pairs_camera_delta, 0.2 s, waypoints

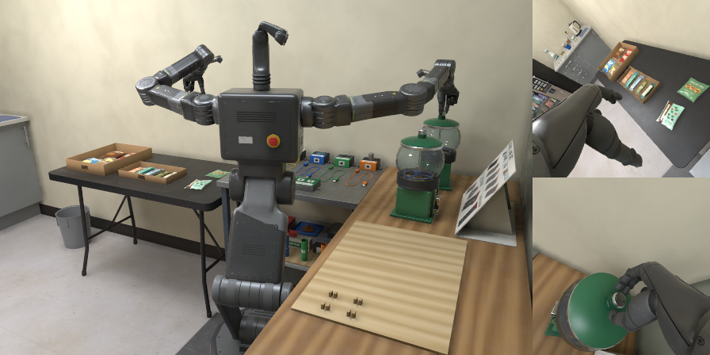R 777 -290 1890, 2 95 32, 59 -28 76, 35, tips 15 22 124, 24 71 125, 6 71 125, -10 41 63, -22 40 55. L -337 -392 2066, 2 94 34, 70 23 -68, 96, tips 15 12 123, 24 -104 125, 6 -106 125, -10 -40 66, -21 -39 60. Base. Camera 718, -2 -94 -33

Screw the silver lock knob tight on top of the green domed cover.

R: position x=+0 y=+0 z=+2 rotation rx=+0.1 ry=-16.5 rz=-5.8 grip=+1 thumb thumb_x=+0 thumb_y=+0 thumb_z=+0 index index_x=+0 index_y=+0 index_z=+0 middle middle_x=+0 middle_y=+0 middle_z=+0 ring ring_x=+0 ring_y=+0 ring_z=+3 little little_x=+1 little_y=-2 little_z=+4 | L: position x=+0 y=+0 z=+1 rotation rx=-0.2 ry=-0.5 rz=-0.2 thumb thumb_x=+0 thumb_y=+0 thumb_z=+0 index index_x=+0 index_y=-1 index_z=-1 middle middle_x=+0 middle_y=+0 middle_z=+0 ring ring_x=+0 ring_y=+0 ring_z=+0 little little_x=+0 little_y=+0 little_z=+0 | base forward=+0 left=+0 turn_left=+0.0
